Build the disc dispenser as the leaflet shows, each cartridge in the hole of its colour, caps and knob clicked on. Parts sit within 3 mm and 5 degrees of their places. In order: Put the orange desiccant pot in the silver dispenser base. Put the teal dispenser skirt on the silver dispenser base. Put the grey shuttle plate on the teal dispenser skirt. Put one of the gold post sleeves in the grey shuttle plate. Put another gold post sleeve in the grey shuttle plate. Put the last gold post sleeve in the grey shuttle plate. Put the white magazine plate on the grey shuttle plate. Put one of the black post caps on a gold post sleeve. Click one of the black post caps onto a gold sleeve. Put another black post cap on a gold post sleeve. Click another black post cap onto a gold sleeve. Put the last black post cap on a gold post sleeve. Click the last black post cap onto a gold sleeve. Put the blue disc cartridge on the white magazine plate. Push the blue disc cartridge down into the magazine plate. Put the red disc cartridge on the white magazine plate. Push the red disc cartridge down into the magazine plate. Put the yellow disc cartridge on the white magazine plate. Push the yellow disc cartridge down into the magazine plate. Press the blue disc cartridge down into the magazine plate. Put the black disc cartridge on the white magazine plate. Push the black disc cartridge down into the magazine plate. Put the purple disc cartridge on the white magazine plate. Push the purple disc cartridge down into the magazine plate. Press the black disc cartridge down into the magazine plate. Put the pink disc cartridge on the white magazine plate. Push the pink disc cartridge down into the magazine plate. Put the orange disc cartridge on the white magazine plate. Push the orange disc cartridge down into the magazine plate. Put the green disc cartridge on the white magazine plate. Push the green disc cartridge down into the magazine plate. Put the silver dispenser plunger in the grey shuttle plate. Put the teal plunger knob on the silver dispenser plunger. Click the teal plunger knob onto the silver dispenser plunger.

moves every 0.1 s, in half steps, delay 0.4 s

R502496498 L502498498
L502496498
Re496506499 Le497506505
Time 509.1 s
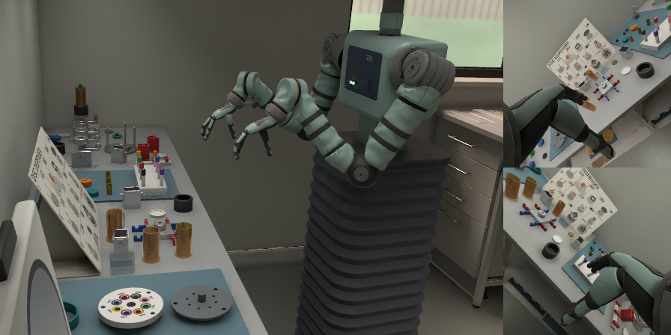C519 R481630697500600500406500466081t513490603i518589604m503590605e558626731 L508619621500600500594500534080t513510603i518411604m503411605e583622606

L502498498
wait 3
R503498484 L503504476500504500500e498504461
R502498470 L500512447500510500500e497502412
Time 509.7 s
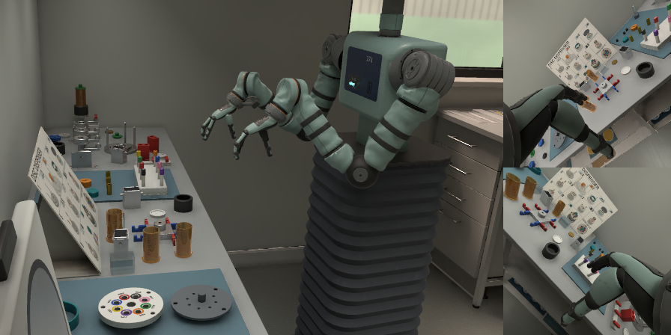C519 R481630697500600500406500466081t513490603i518589604m503590605e558627730 L508619621500600500594500534080t513510603i518411604m503411605e583622607

R501496455 L498518420500514502500e504490368
R500494447e484496487 L497520404502516500500e519478355
R501496441e478492498 L498522396502518500500e531474376
R502498439 L498524396500520500500
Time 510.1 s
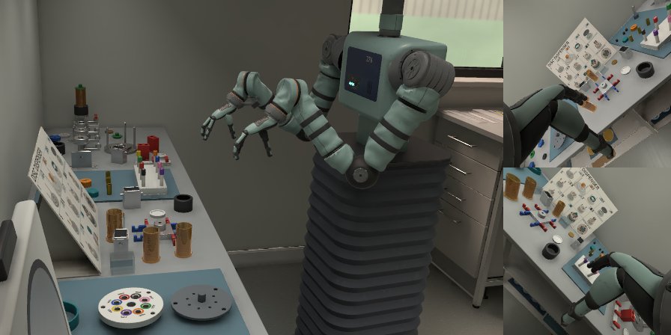C519 R481630696500600500406500466081t513490603i518589604m503590605e557627730 L508620619500600500595500533080t513510603i518411604m503411605e583622603

R502498439e478496475 L498524398500520500500
R502496437e470490486 L497522400500518500500
R500498437e471490482 L496524397500518500500
R499498441e471490480 L496524397500518500500
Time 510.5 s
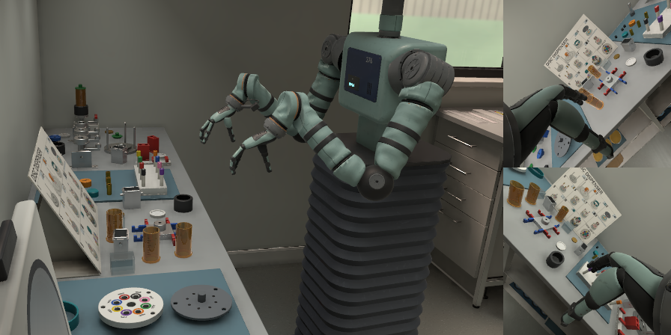C519 R481630685500600500406500466081t513490603i518589604m503590605e553627726 L507625599500600500598500521080t513510603i518411604m503411605e587619575

R501496445e470488488 L495524399500518502500
R501496451e477490483 L496522405500518502500
R501498464 L499516424500514500500
R501498474 L500510447500510500500
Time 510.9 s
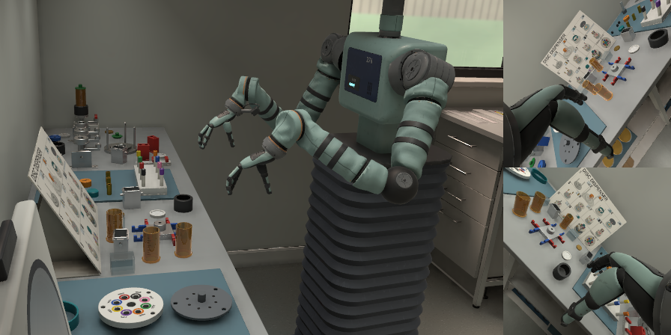C519 R481630671500600500406500466081t513490603i518589604m503590605e548625721 L507631576501600500600499506080t513510603i518411604m503411605e596613559

R501496486 L501504474
hold
L501496504498500502500
hold
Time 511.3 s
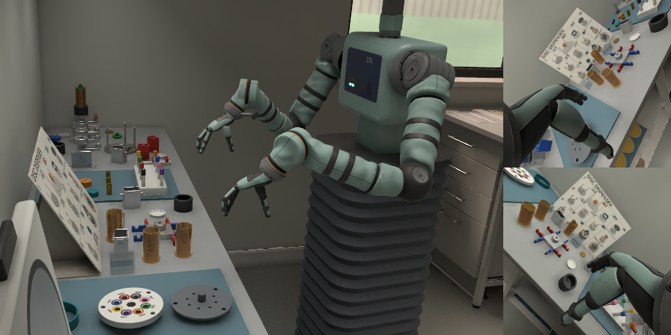C519 R481630659500600501406500466081t513490603i518589604m503590605e543623717 L506636556500600501600500493080t513510603i518411604m503411605e600608551

hold
hold
hold
R504496503 L502496502
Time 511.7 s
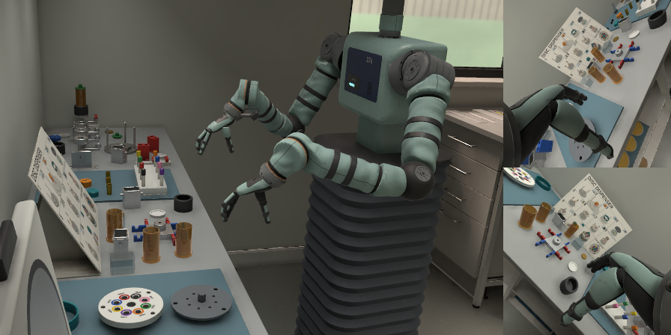C519 R481630657500600500406500466081t513490603i518589604m503590605e543623715 L506637552500600500600500491080t513510603i518411604m503411605e600607550

hold
hold
hold
R502496502 L502494502
Re495506497 Le496506499
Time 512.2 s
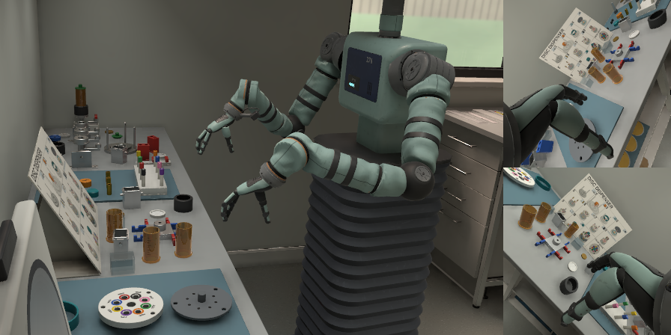C519 R481630657500600500406500466081t513490603i518589604m503590605e543623715 L506637552500600500600500491080t513510603i518411604m503411605e600607550

R502496502e493512493 Le495512497
R502496502e493520486 L502496502e493514493
Re492524480 Le494516489
Re491530476 L502494502e493520486
Re489532471 Le491522486
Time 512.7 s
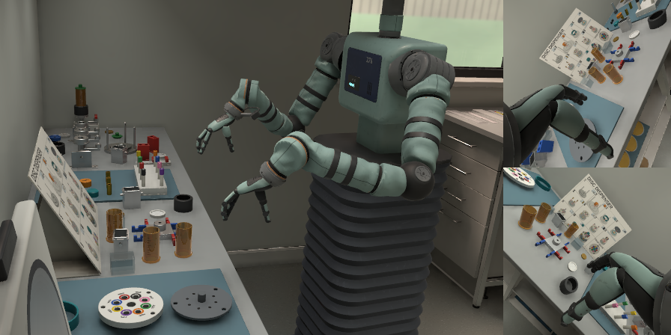C519 R481629658500600500406500466081t513490603i518589604m503590605e542623715 L506637552500600500600500491080t513510603i518411604m503411605e600607550

Re488534467 Le491524484
R502494502e487534463 Le489522482
Re488534459 Le489522482
Re488532457 Le487522483
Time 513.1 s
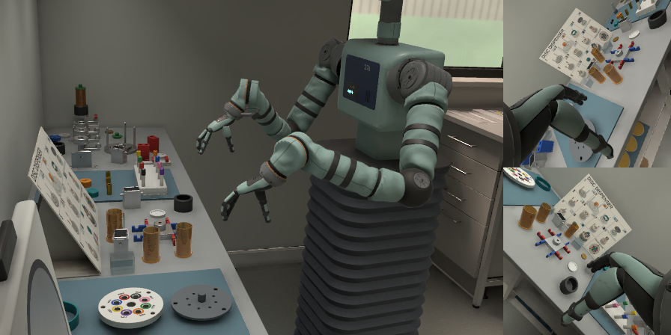C519 R481629658500600500406500466081t513490603i518589604m503590605e541629712 L506637552500600500600500491080t513510603i518411604m503411605e599611548

Re489532453 Le487522483
Re492530447 L502496502e487522481
Re494526448 Le489518484
R500498500e495520454 L502496502e491514486
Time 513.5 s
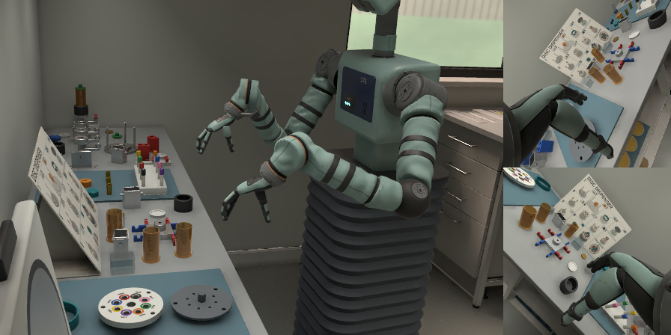C519 R481629658500600500406500466081t513490603i518589604m503590605e539637704 L506637552500600500600500491080t513510603i518411604m503411605e598616545

Re497514463 L502498502e492510490
Re499510473 Le493510493
R503498505
Re498504498
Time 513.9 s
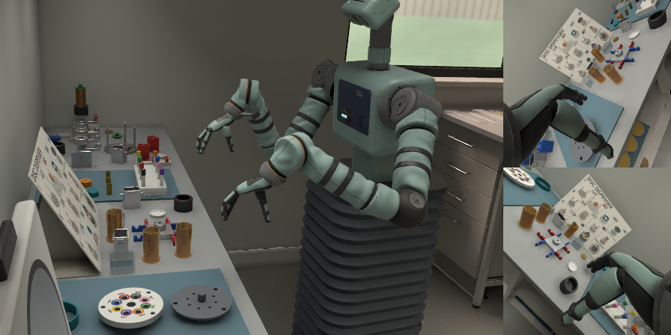C519 R481629658500600500406500466081t513490603i518589604m503590605e538643693 L506637552500600500600500491080t513510603i518411604m503411605e596621541

hold
hold
hold
hold
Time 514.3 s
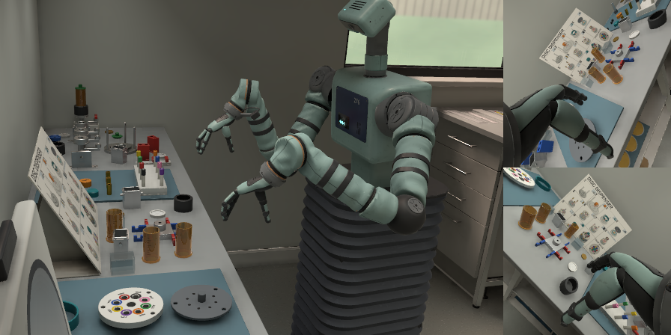C519 R481629657500600500406500466081t513490603i518589604m503590605e538646686 L506637552500600500600500491080t513510603i518411604m503411605e595623539

hold
Re482502527
Re462502556
Re454498568
R500498502e445488581
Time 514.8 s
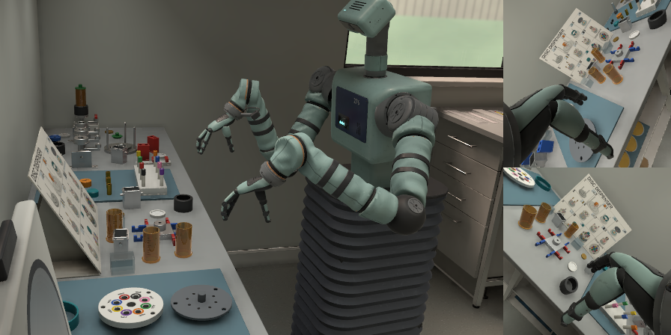C519 R481629658500600500406500466081t513490603i518589604m503590605e538646685 L506637552500600500600500491080t513510603i518411604m503411605e595623538

Re436474595
Re430458606
R503496505e428442606
Re433428599
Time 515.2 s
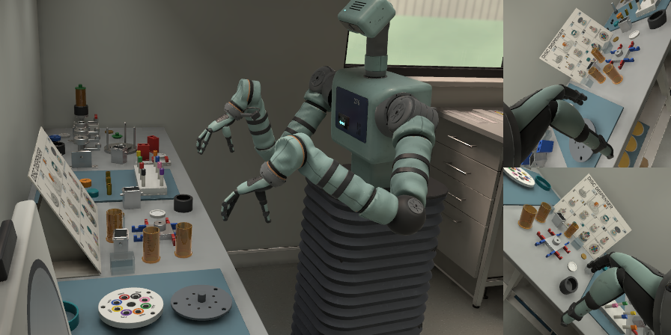C519 R481629658500600500406500466081t513490603i518589604m503590605e531646695 L506637552500600500600500491080t513510603i518411604m503411605e594623538

Re440416586
Re448406575
Re465424552
hold
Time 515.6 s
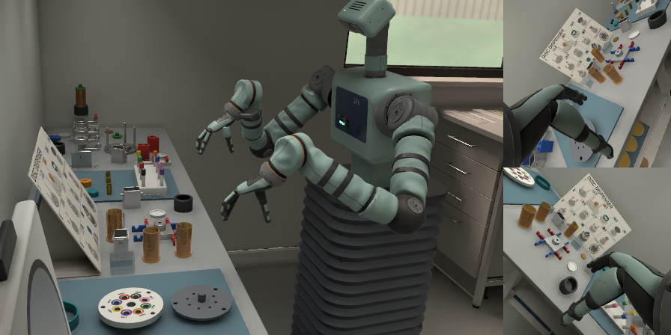C519 R481630657500600501406500466081t513490603i518589604m503590605e516637716 L506637552500600500600500491080t513510603i518411604m503411605e595623538

hold
hold
hold
hold
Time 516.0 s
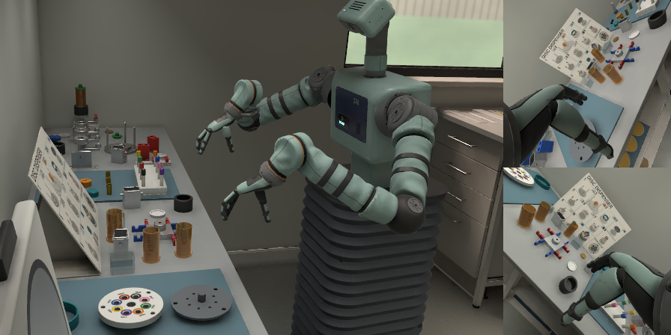C519 R481630658500600501406500466081t513490603i518589604m503590605e505619732 L506637552500600500600500491080t513510603i518411604m503411605e595623538

R502496502e492496500 L502496502e495504497
Re485498501 L502494502e491506492
R502496500e482502498 Le490508490
R502494500e480502496 L502494500e490510488
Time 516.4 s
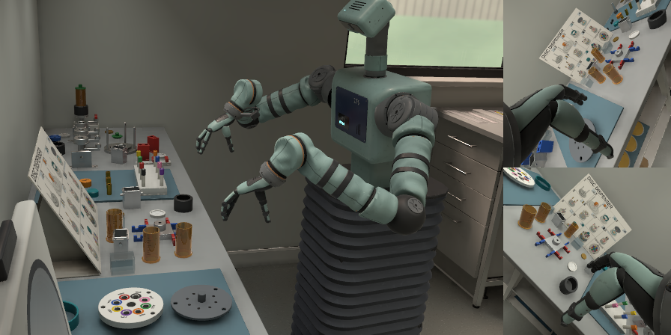C519 R481629658500600500406500466081t513490603i518589604m503590605e505618733 L506637552500600500600500491080t513510603i518411604m503411605e595623539

Re476500497 Le489512486
Re472498498 Le487512483
R502494502e472498498 Le485512481
Re470496498 Le483512480
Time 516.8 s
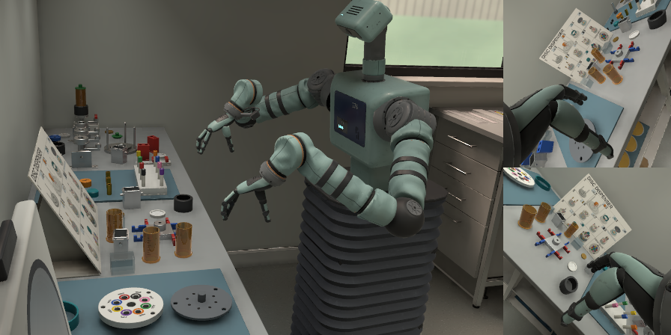C519 R481629658500600500406500466081t513490603i518589604m503590605e502618733 L506637552500600500600500491080t513510603i518411604m503411605e594624537

Re470494498 Le483512480
Re472492498 Le483512480
Re474492499 Le483510480
Re474494497 Le483510482
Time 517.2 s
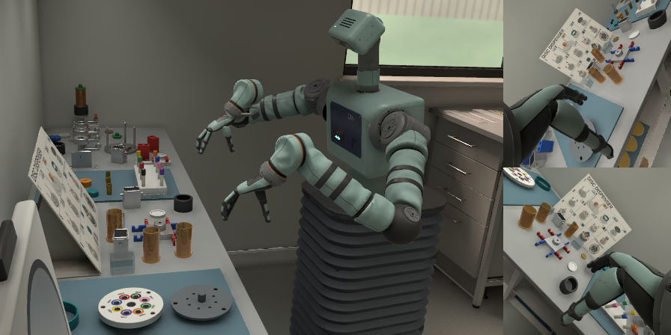C519 R481629658500600500406500466081t513490603i518589604m503590605e497618733 L506637552500600500600500491080t513510603i518411604m503411605e592627533

Re476496497 Le483512482
Re478496496 Le483512484
Re482498497 Le484510487
R502498500e486500497 Le486508489
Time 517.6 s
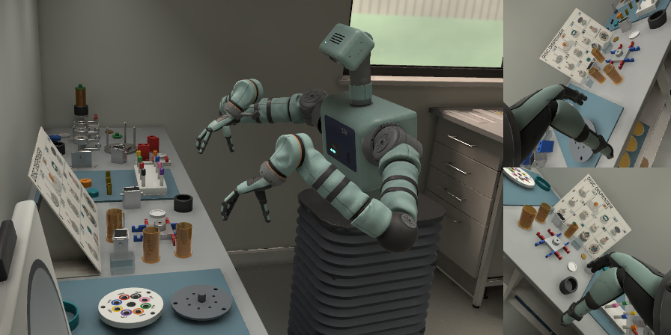C519 R481629658500600500406500466081t513490603i518589604m503590605e490616733 L506637552500600500600500491080t513510603i518411604m503411605e589630529

Re489502496 L502498500e488508489
R504500503e491506496 Le489508492
Re493508495 L502500502
hold
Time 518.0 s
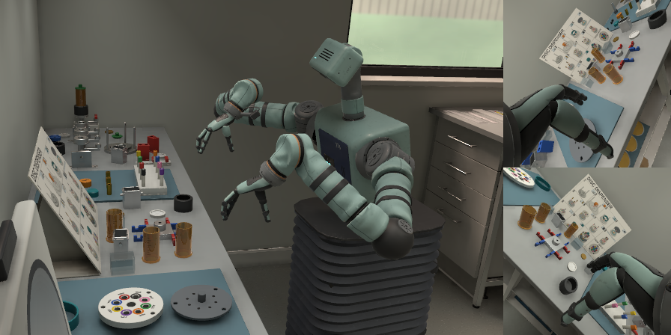C519 R481629658500600500406500466081t513490603i518589604m503590605e486614732 L506637552500600500600500491080t513510603i518411604m503411605e586632525

hold
hold
hold
hold
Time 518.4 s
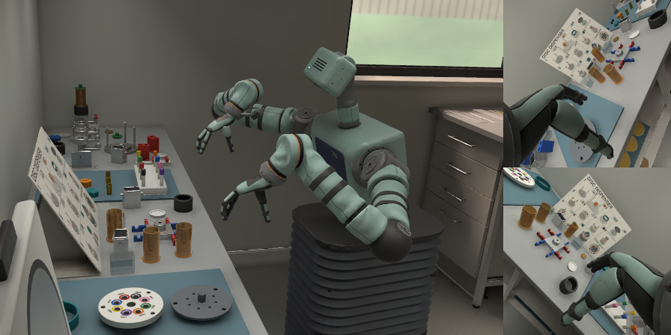C519 R481629658500600500406500466081t513490603i518589604m503590605e484614732 L505637552500600500600500491080t513510603i518411604m503411605e585633523

hold
B503494494
B509483483
B516471472
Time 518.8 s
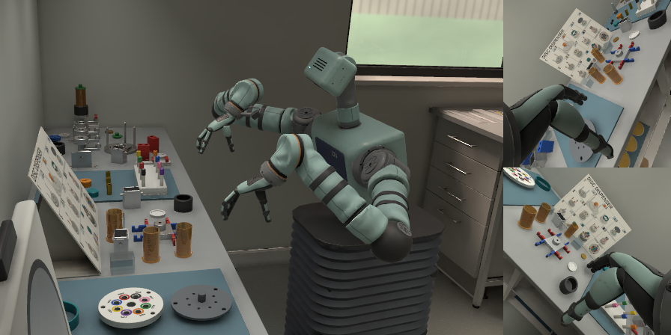C519 R481629658500600500406500466081t513490603i518589604m503590605e484614732 L506637552500600500600500491080t513510603i518411604m503411605e585633523

B522461462
B525453454
B527449450
L506494500500500500500 B527449450
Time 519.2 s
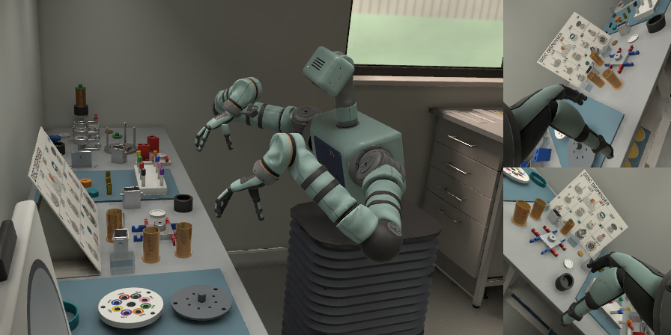C519 R478629664499600501405500469081t513490603i518589604m503590605e483614737 L499637558499600501599501487080t513510603i518411604m503411605e578633526

B525453453
B521460460
B516469469
B510480480
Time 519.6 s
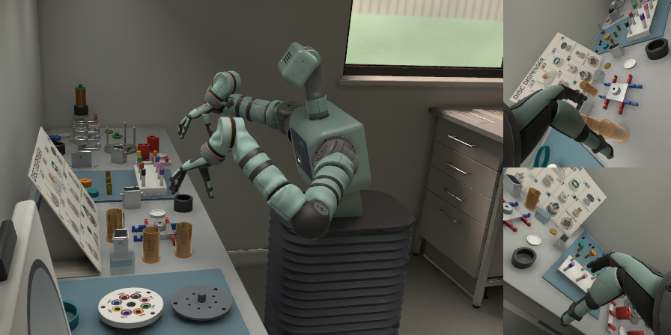C519 R461630700500600500401500483081t513490603i518589604m503590605e478614768 L466637592500600500596500473080t513510603i518411604m503411605e544633546

B505491491
B507493492
B515486482
B525476470
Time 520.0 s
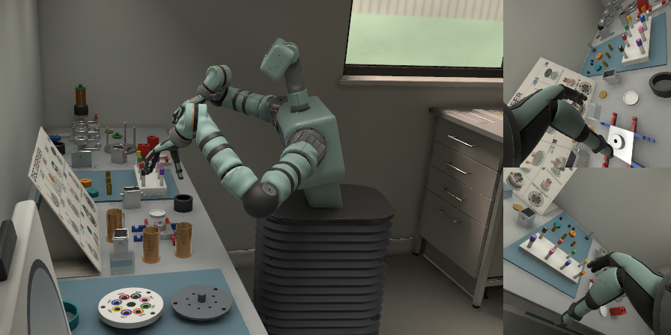C519 R453630729500600499400500495081t513490603i518589604m503590605e477614797 L446637621500600500593500463080t513510603i518411604m503411605e516633568

B533468460
B538462453
B541458449
L510494498 B540459450
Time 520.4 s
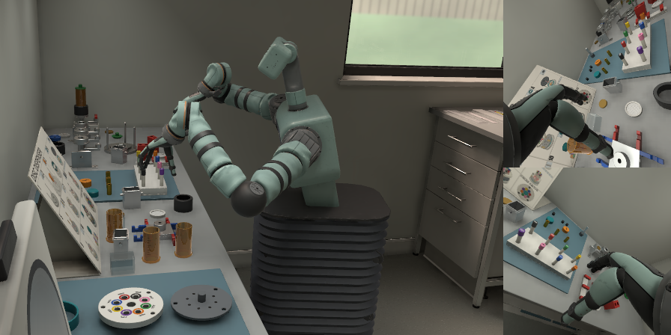C519 R451628736499600501400499499081t513490603i518589604m503590605e477614805 L439637629499600501591501458080t513510603i518411604m503411605e506633575

B537462454
B532467460
B525475469
B516485480
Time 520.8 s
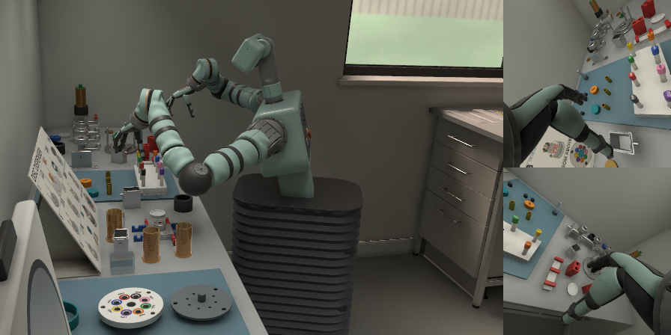C519 R439630773500600500401500514081t513490603i518589604m503590605e476615833 L411637668500600500584500446080t513510603i518411604m503411605e472633601

hold
hold
hold
hold
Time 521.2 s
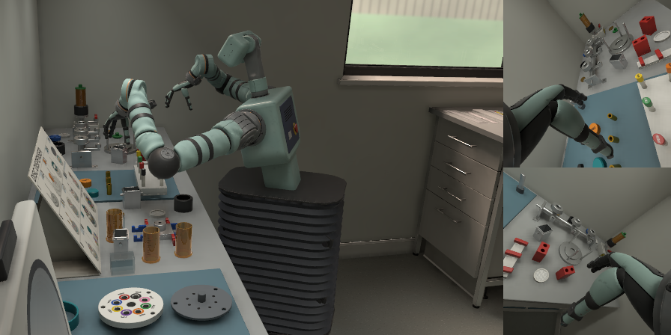C519 R435630801500600499403500525081t513490603i518589604m503590605e479614858 L396637700500600500577500437080t513510603i518411604m503411605e447633628

hold
hold
hold
hold
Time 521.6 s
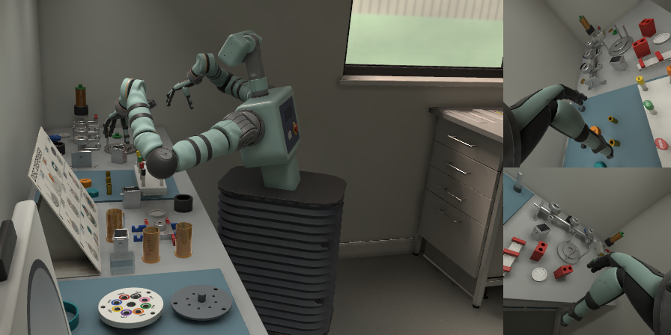C519 R436629800500600500403500525081t513490603i518589604m503590605e479614860 L396637699500600501577501436080t513510603i518411604m503411605e444633631

hold
hold
E503500
E521497
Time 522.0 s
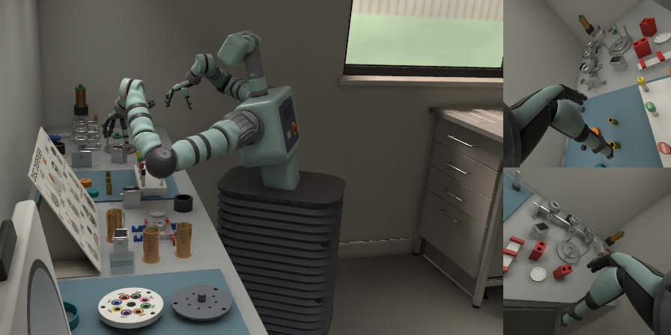C519 R435630801500600500403500525081t513490603i518589604m503590605e479614860 L396637700500600500577500436080t513510603i518411604m503411605e444633631

E551494
E580490
E596488
E591489
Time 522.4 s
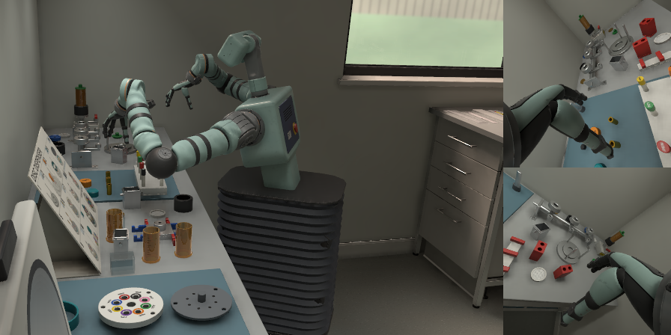C519 R435630801500600500403500525081t513490603i518589604m503590605e479614860 L396637700500600500577500436080t513510603i518411604m503411605e444633631

E566492
hold
hold
hold
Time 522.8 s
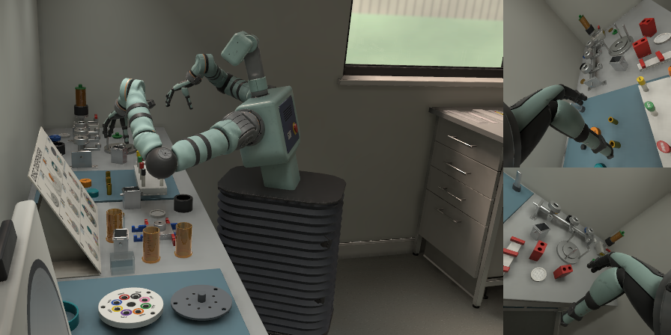C519 R435629801500600500403500525081t513490603i518589604m503590605e479614860 L396637700500600500577500436080t513510603i518411604m503411605e444633631

hold
hold
hold
hold
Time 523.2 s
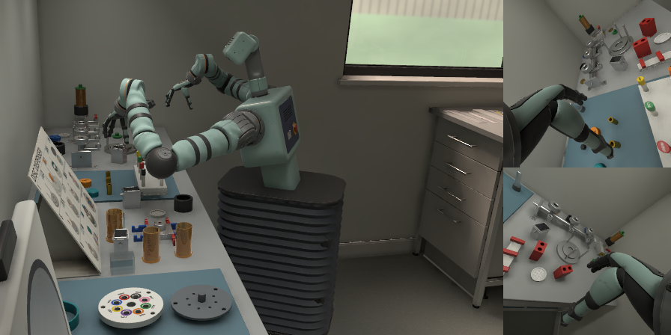C519 R435629801500600500403500525081t513490603i518589604m503590605e479614860 L396637700500600500577500436080t513510603i518411604m503411605e444633631

hold
Li501500500
Lm501500500
Li502500500m502500500
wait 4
L500498500i500501500
L487510494t500494501i500509501m500506500
L469526488t500489501i500514501m500512500
L448542482t500488501i500514501m500512500
L434552479t500488500i500505500m500512500
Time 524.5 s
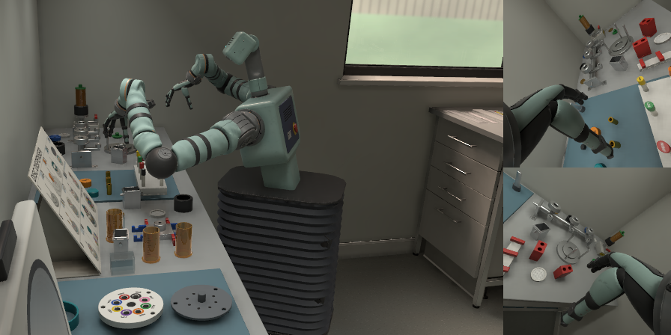C519 R435629801500600500403500525081t513490603i518589604m503590605e479614860 L396637700500600500577500436080t513510603i520411604m505411605e444633631

L430558476t500496500i500504500m500505500e490556535
L432562476t500496500m500504500e490554539
L444568480t500488500i500506500m500506500e494550536
L457568485t500498500i500501500m500502500
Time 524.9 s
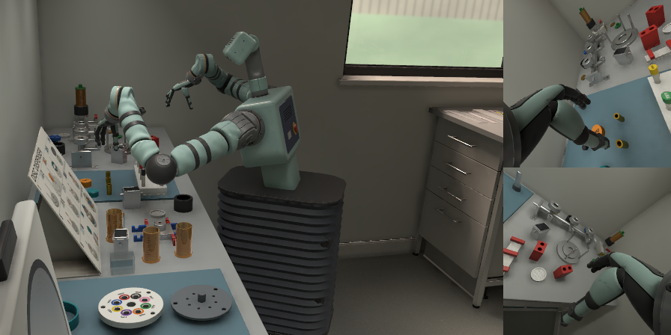C519 R435629801500600500403500525081t513490603i518589604m503590605e479614860 L386645697501600501577500436062t513499605i520426606m505422605e444638633

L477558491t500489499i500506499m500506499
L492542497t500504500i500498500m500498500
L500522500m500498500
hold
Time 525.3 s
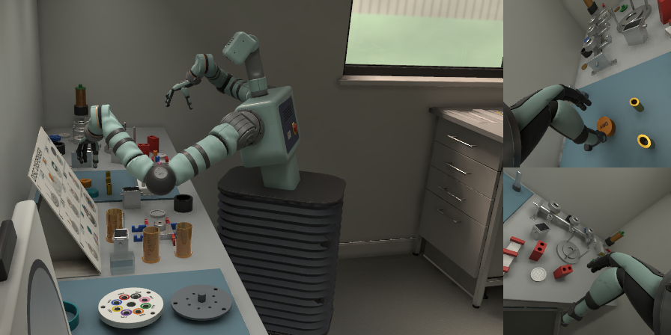C519 R435630801500600500403500525081t513490603i518589604m503590605e479614860 L372660692501600501577500436047t513490605i520430606m505429605e442649640

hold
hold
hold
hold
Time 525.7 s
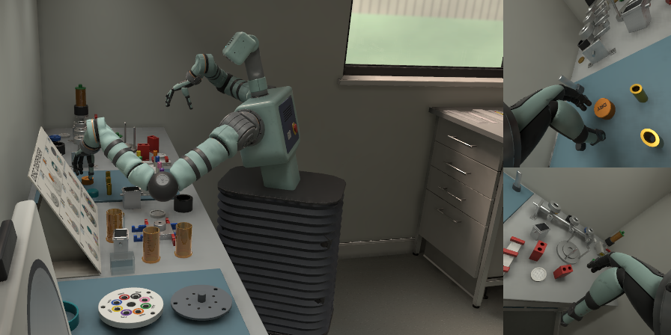C519 R435629801500600500403500525081t513490603i518589604m503590605e479614860 L370668691500600500577500436050t513491605i520429606m505429605e444655642

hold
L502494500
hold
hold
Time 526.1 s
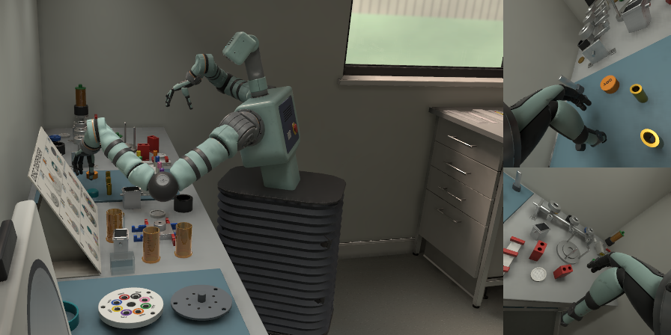C519 R435629801500600500403500525081t513490603i518589604m503590605e479614860 L370668691500600500577500436052t513493605i520428606m505428605e444655642

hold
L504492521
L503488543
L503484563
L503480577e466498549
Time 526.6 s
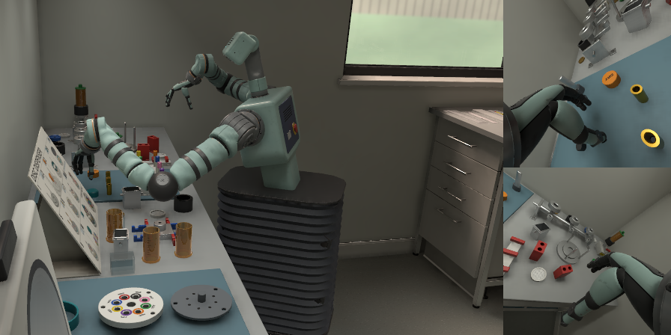C519 R435629801500600500403500525081t513490603i518589604m503590605e479614860 L370668691500600500577500436052t513493605i520428606m505428605e444655642

L503482583
L502488575
L503506547500502500500
L504522517
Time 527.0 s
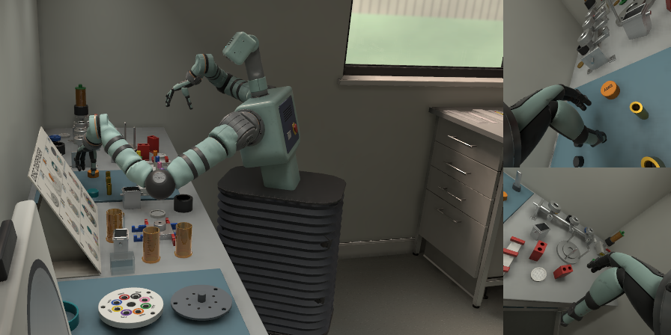C519 R435629801500600500403500525081t513490603i518589604m503590605e479614860 L370666700500600500577500436052t513493605i520428606m505428605e440654646

L504516502
L502504498
hold
hold
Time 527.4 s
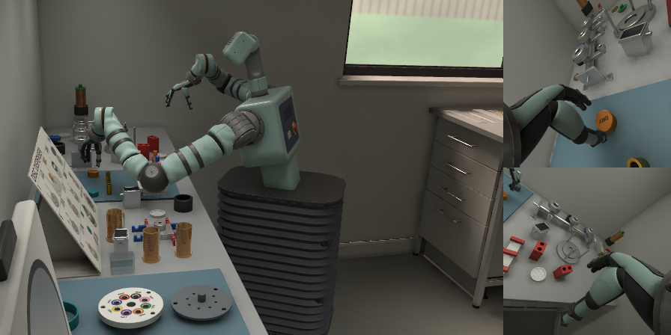C519 R435630801500600500403500525081t513490603i518589604m503590605e479614860 L370665715500600499577499436052t513493605i520428606m505428605e435654655

L502508500
L502518498
L502520498
L502518500
